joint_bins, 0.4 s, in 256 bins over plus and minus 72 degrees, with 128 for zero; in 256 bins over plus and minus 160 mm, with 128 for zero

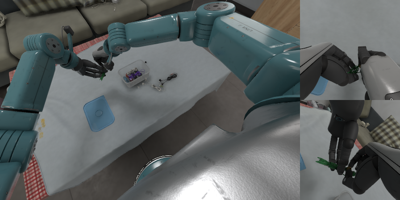R joints 104 30 -92 90 50 -47 48, 711 -68 147, 7 7 -99, 89 44 10, 0, tips 17 35 105, 19 57 108, 6 43 71. L joints 87 1 -48 59 53 -87 100, 689 -47 153, -25 -76 -60, -47 -45 76, 12, tips 14 -31 124, 20 -60 125, 4 -56 125. Torso joints 16. Camera 273 -35 566, 36 -25 -90, -56 -83 0

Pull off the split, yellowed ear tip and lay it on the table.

129 129 129 131 129 126 129 0 128 128 128 128 128 128 128 128 126 128 128 128 128 128 128 128 0 128 128 128 128 128 128 128 128 128 128
